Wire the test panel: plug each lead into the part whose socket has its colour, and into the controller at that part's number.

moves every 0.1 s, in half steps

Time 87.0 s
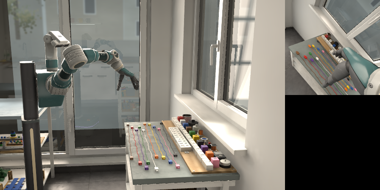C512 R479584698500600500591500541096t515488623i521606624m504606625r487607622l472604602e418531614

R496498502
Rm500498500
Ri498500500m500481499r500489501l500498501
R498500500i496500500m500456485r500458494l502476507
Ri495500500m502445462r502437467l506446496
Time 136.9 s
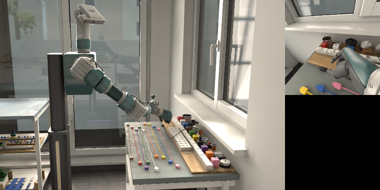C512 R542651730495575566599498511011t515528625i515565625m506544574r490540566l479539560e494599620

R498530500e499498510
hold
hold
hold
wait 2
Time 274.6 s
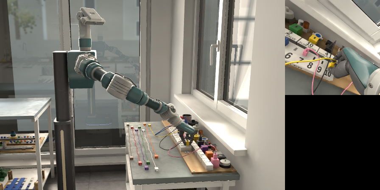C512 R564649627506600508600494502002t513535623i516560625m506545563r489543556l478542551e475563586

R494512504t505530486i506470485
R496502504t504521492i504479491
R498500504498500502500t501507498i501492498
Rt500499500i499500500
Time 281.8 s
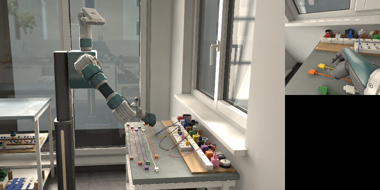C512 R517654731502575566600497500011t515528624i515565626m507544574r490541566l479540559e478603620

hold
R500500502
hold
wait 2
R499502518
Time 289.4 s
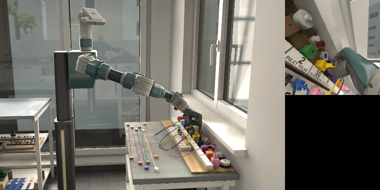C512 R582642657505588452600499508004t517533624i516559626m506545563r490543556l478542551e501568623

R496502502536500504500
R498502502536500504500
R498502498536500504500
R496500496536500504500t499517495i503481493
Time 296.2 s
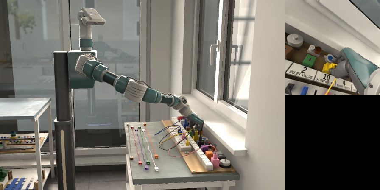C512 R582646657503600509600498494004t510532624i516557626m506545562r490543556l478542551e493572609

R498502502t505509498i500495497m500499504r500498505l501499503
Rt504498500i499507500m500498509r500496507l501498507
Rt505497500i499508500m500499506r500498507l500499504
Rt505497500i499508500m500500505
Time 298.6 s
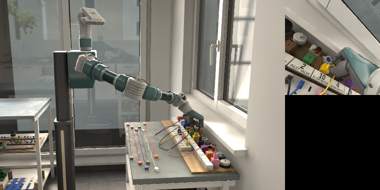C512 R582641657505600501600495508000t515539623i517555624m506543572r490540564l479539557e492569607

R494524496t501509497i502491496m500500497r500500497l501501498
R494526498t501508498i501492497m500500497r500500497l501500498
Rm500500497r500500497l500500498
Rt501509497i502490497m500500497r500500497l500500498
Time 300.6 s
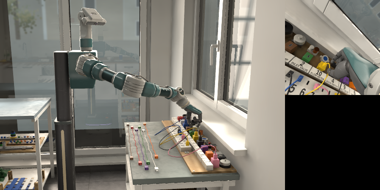C512 R577631654505600499600495508011t515529624i515566626m507543574r490540566l478539560e490565602

R427460452490500501500e455470438
R419474446486500501500e451472441
R417486447482500499500e447480445
R415494447480500499500e445482449
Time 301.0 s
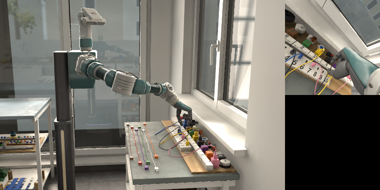C512 R561626641506599488599495509010t515529624i515565626m507543574r490540566l478539560e479559588

R415498445478500499500
R415502445478500499500
R415506445478500501500
R417510445478500501500
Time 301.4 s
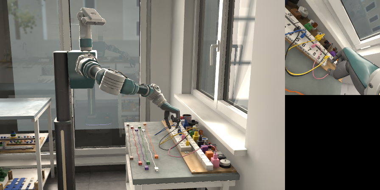C512 R543626629507596472599496509010t515529624i515565626m507543574r490540566l478539560e467556579

R417516447478500499500
R419524446480500499500
R425538450480500499500
R431554456482500499500
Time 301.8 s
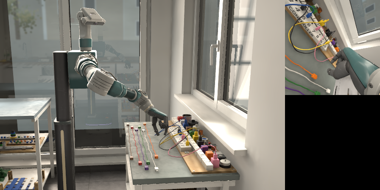C512 R528631618508591460599496510010t515529624i515565626m507543574r490540566l478539560e455555573

R450570469486502499500
R469578482492502500500
R484570493496500500500e517522511
R492552498e517514509
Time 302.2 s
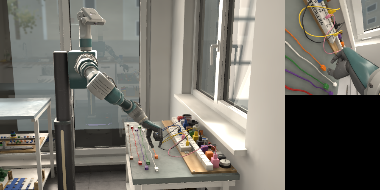C512 R520647612508588453599497510010t515529624i515565626m507543574r490540566l478539560e455560574

R498526500
R498508500
hold
hold
R500510498484502499500
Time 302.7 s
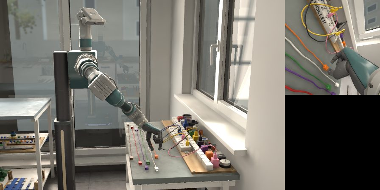C512 R520650612508588453599496510010t515529624i515565626m507543574r490540566l478539560e456561574

R500522494470504498500
R500528498464504498500
R500528502464504496500
R498530504472504496500
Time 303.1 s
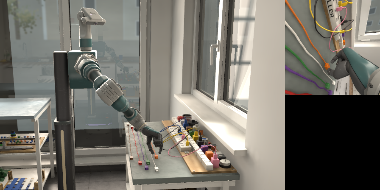C512 R521655610508574433600497508010t515529624i515565626m507543574r490540566l478539560e465569581

R496528502484502499500
R496516500
R496506500498500500500
hold
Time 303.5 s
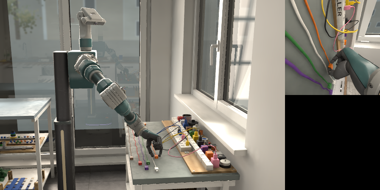C512 R520659610507569428600497508010t514529624i515565626m507543574r490540566l478539560e468573584

hold
Rt502501501i500496500
Rt502503501i501494500
Rt502504501i501494500
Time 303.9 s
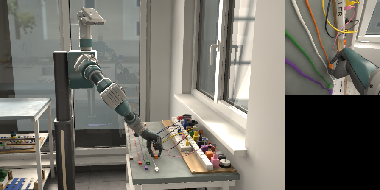C512 R520659610507569428600497508007t513530625i516561626m507543574r490540566l478539560e468573584

Rt502506500i501494500
Rt502503499i500497499
Rt503509498i501491498m500500499r500500499l500500499
Rt503514496i502486496m500500497r500500497l501500497
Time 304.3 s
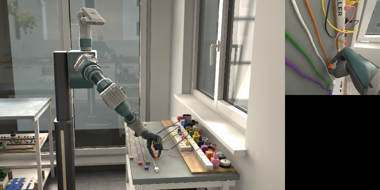C512 R520659610508569428600497508005t513532625i516559626m507543573r490540565l478539559e468573584

Rt503517495i503484495
R496502500500500500500m500500497r500500497l501501497
Rm500500497r500500497l501501497
Rm500500497
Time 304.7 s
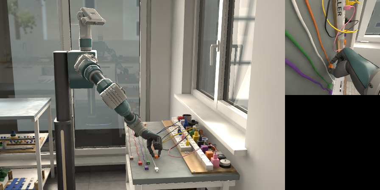C512 R520659610508568427600496508004t514533625i516559626m507543570r490540562l479540556e468573584

Rm500500497r500500497l500500498
hold
R496498500t503518494i503482493m500500497r500501497l500500498
R496478502t504523492i504477490m500500497l500501498
R498452504502500500500t504524492m500500497
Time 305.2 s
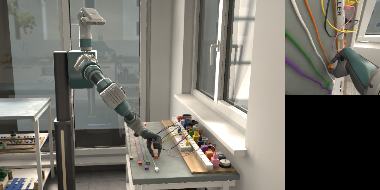C512 R520658610508568427600497508003t514533625i517559626m507543566r490540558l479540553e467573584

R498426508508500500500t503518494i503483493m500501498r500501498l500501498e483458475
R499412514518500501500t502513496i502489496m500501498e472446467
R503412524526500503500r500501499l500501499e466448468
R508422534532500502500m500501499r499502499e468454474
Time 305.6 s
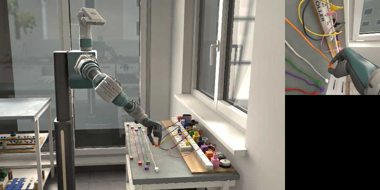C512 R521641613507577436600496507004t514533625i516559626m507545563r490541556l478541551e462563578

R514438543536500502500i502487496
R519450551536500502500
R523462553536500502500
R525472553536500500500
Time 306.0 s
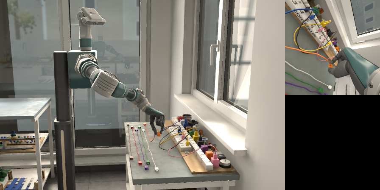C512 R524631623506590456600496506005t514533625i516560626m507545562r490543556l478542551e460557575

R527478553536500500500
R527482553536500502500
R529486550536500502500
R531490550536500500500
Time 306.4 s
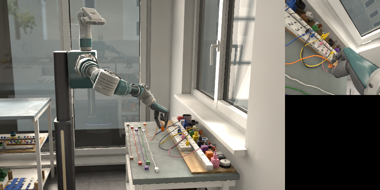C512 R530627635505598481600496505005t514533625i516560626m507545562r490543556l478542551e461557576

R535492550536500500500
R537494550534500502500
R539496550534500502500e521502511
R543498550536500500500t502512497e521502511
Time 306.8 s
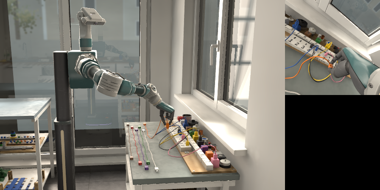C512 R540626648504599511600496503005t514533625i516560626m507545562r490543556l478542551e465558578

R549500549536500500500
R553506551536500500500t502515496i502485495
R561514553532500500500t503517495i503483494
R565526550524500501500t503519494i503481493
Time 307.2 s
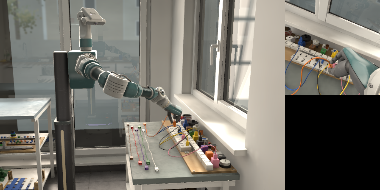C512 R552628659504593536600495502004t513533625i516559626m507545562r490543556l478542551e472562583

R554548537514500499500t503521493i504479492
R535568520t503523492i504477491
R514568507t504524491i504477490
R502552502i502477490
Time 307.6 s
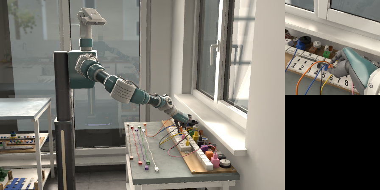C512 R561640665503591542600495502004t512533625i516559626m507545562r490543556l478542551e478569591

R500528494t506521493i504480492
R503508486t504515495i502486495
R505500484t504513496i502488496
R505498486i501488496e504486498
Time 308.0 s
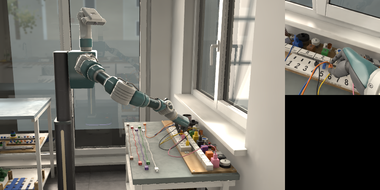C512 R562643662504591542600495502004t513533625i516559626m507545562r490543556l478542551e478570591

R500498498t503513497
R497494510
hold
hold
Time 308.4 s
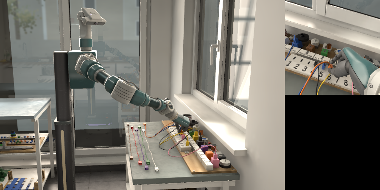C512 R562643662504591542600495502005t513532625i516559626m507545562r490543556l478542551e479569591

R496500502
hold
R496500502502500500500
R498502498510500503500
R498504494518500505500
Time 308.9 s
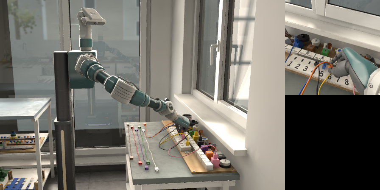C512 R562644662502589546600497502005t513532625i516559626m507545562r490543556l478542551e479569591

R498504494518500503500
R498506494514500501500
R498504498510500501500
hold
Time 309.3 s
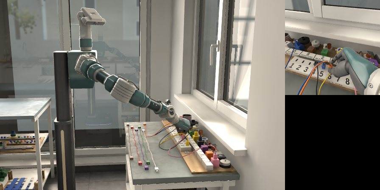C512 R562644661501584555600498501005t514532625i516559626m507545562r490543556l478542551e479568590

Rt502514496i501487496
hold
Rt503516495i502485495
Rt503518494i503482493
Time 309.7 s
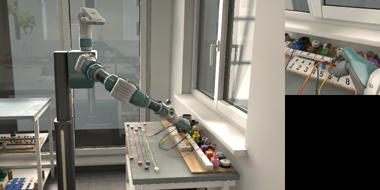C512 R562644661501584555600498501004t514533625i516559626m507545562r490543556l478542551e479568590

R496504502496500500500t503522492i504478491
R496504502484500499500t504527489i505473488
R496502500472500498500t504529488i505472487
R496504500466500498500
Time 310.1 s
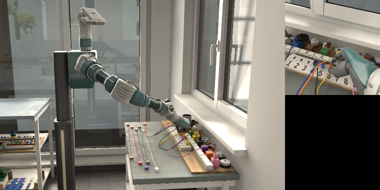C512 R562644661502590543600497502004t514533625i517559626m507545562r490543556l478542551e479569591

R496504500466500496500
R498504500464500496500
R498506498464500498500
R498506498464500498500
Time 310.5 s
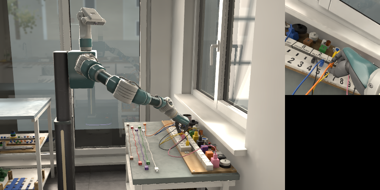C512 R562645660503598520600496503003t513534625i517559626m507545562r490543556l478542551e481570594

R498504500466500496500
R496502504478500497500
R496502504
hold
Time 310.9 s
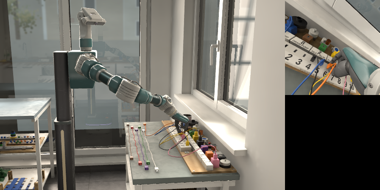C512 R562645660505600508600495504003t513534625i517559626m507545562r490543556l478542551e484570597

hold
R496504502t505529488e504494502
R496504504498504500500i504471486e506498506
R496504504498512498500
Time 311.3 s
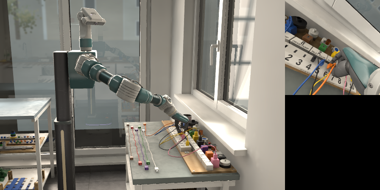C512 R562645661505600508600495502003t512534624i517559626m507545562r490543556l478542551e485569597

R496506502500522498500
R498506502500520500500
R498508502498512500500
R496510500498502500500
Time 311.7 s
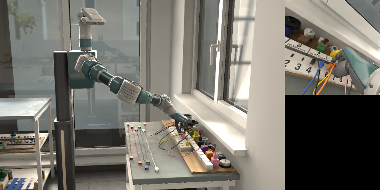C512 R562645661507600507599494491003t512534624i516559626m507545562r490543556l478542551e485571599

R494510498498494500500
R496512498500504500500
R496514498500516500500
R494514500498510500500
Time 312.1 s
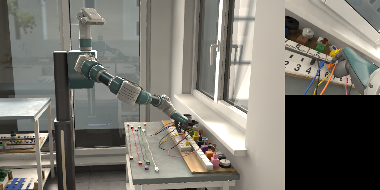C512 R562646661507599507599494487003t511534624i516559626m507545562r490543556l478542551e485572599

R494516500498498500500
R496518498498504500500
R496518498498512502500
R496518500498504502500
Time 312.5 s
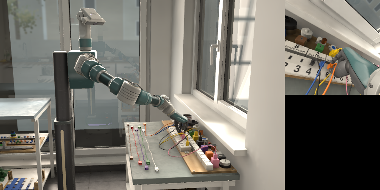C512 R562646661508599506598493484003t510534624i516558626m507545562r490543556l478542551e486573600

R496518500498490502500
R496518496498490500500
R496518496500496500500
hold
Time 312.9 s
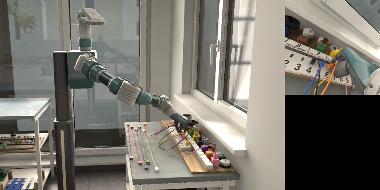C512 R562646661508599507599493489003t511534624i516558626m507545562r490543556l478542551e485573599

hold
R494518500498504502500t508533485i506468483
R494518500498508502500t509537482i507464480
R494520500498502500500
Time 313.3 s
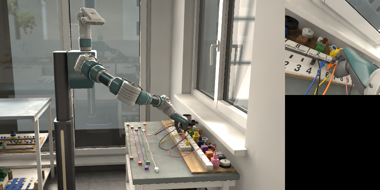C512 R562646661508599507599493486003t510534624i516558626m507545562r490543556l478542551e485573600

R496522498498494500500t509537482
R496526498498492502500
R496528498e502498502
R496530498e502502504
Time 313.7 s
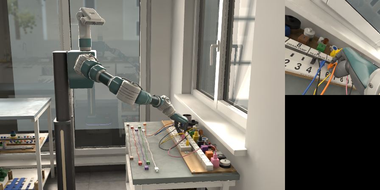C512 R561647661508599507599493491003t510534624i516558626m507545562r490543556l478542551e485572599

R494530498498502502500e498512504
hold
R494524498500502502500
hold
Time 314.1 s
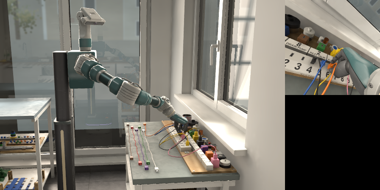C512 R562647661508599507599493489002t510534624i516558626m507545562r490543556l478542551e485573599

hold
R496512500
R498500502
R498496502
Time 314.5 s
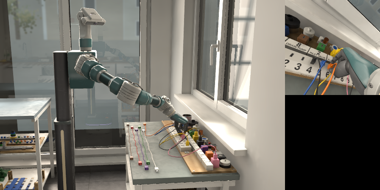C512 R562647661507600507599494489003t510534624i516558626m507545562r490543556l478542551e485573599

R498494502
hold
Rt509535484i507466482
Rt508530488i505471486
Rt508533486i506468484
Rt509538482i507463480
R498498502i507463479
R498502504i507464480
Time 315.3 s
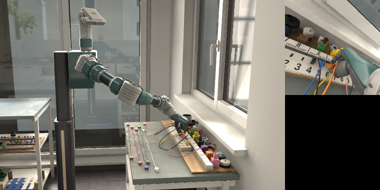C512 R562647661507600507599494489003t510533624i516558626m507545562r490543556l478542551e485573599

Rt508529488i505473486m500500502r500499502l500499501
Rt506510497i501492496m500499506r500498506l501499503
Rt505497500i499506499m500497508r500498509l501497506
Rt506495500i499508500m499499508l501498507
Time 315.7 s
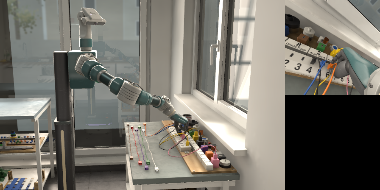C512 R562647661507600507599494489006t512531624i516561625m507543569r490540563l479539556e485573599

Rt506495500i499507500r500500504
Rt504497500m499501503r500500502
Rt501499500i500501500m500500502l500500501
R496496500t499500500
R494474504i500499500
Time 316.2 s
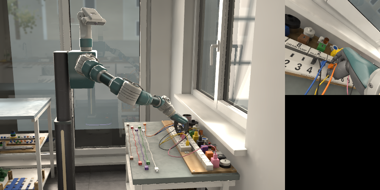C512 R562647661507600507599494489012t516527624i515566625m506544574r490540566l478539559e485573599

R491452513t499501500
R476440533502500500500e506476496
R459440554504498500500
R448452571510496499500
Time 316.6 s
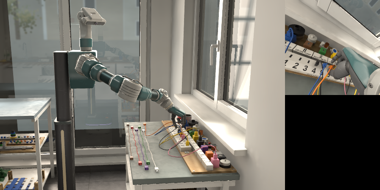C512 R558637666507599508599494489011t515528624i515565625m506543574r490540566l478539559e486569599

R442468581516496501500
R439480584520496501500
R439488586522494501500e505516512
R439492586526492501500e503520514
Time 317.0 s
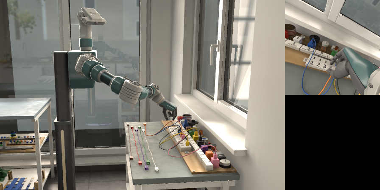C512 R545631686506597523600495492011t515528624i515565625m506543574r490540566l478539559e487572601

R439496586526492501500e501528518
R437500586526494501500e499536520
R437504586526494501500e499540526
R437506586526494501500e498544528
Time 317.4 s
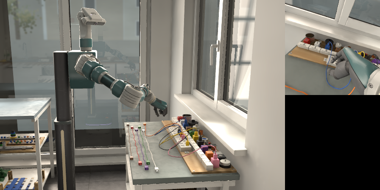C512 R532631705505591541600496496011t515528624i515565625m506543574r490540566l478539559e487579606

R439510586526494501500e494548532
R439516586526494501500e490554537
R439522584524494501500e486558541
R440532581522494501500e480562543
